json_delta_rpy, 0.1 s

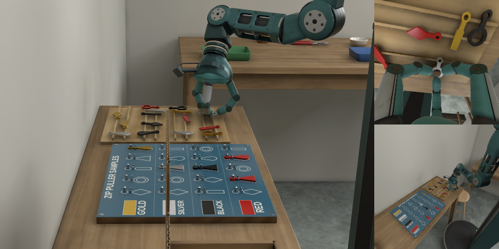R 334 -92 816, 0 0 -100, -36 -93 1, 22, tips 0 -18 136, 17 10 137, -17 10 137. Base. Camera 461 1393 1302, -4 -94 -33, -100 4 2

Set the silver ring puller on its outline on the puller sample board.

{"arm": {"position": {"x": 1.6, "y": 5.8, "z": 6.6}, "grip": 0.04}}
